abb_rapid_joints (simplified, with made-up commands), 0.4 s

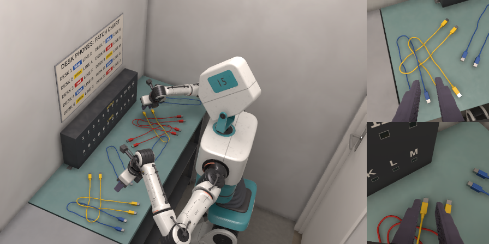R joints 68 45 -61 106 42 -110 89, 551 -325 69, 39 -40 -83, -71 -70 1, 28. L joints 110 84 -76 124 99 -96 30, 399 348 206, 40 -8 -91, -21 -98 -1, 28. Torso joints 305. Camera -20 1265 1472, 16 -73 -66, -94 -31 12
T_ROB_R: MoveAbsJ [68.1,44.6,-61.0,105.5,42.3,-109.9,89.1], v10, fine, tool0;
T_ROB_R: g_MoveTo 28.1;
T_ROB_L: MoveAbsJ [109.9,83.6,-75.6,124.2,99.1,-96.1,30.2], v10, fine, tool0;
T_ROB_L: g_MoveTo 28.3;
Set_torso [305.1];

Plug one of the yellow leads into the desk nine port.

T_ROB_R: MoveAbsJ [67.8,42.5,-61.7,102.7,40.2,-110.1,91.2], v30, fine, tool0;
T_ROB_L: MoveAbsJ [109.9,83.7,-75.6,124.1,99.2,-96.0,30.1], v10, fine, tool0;
